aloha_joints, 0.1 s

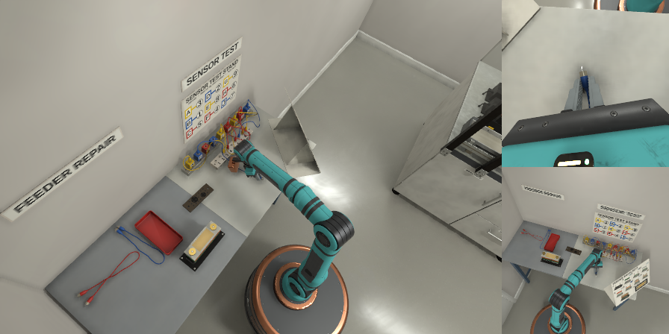R joints 13 5 103 -17 95 -35, 582 -188 15, -44 -19 -88, -40 92 0, 13. Camera 302 538 1339, 22 -48 -85, -77 -62 15
[0.231, 0.094, 1.805, -0.293, 1.653, -0.604, 0.12]

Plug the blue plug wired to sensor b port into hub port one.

[0.231, 0.093, 1.800, -0.291, 1.660, -0.607, 0.00]
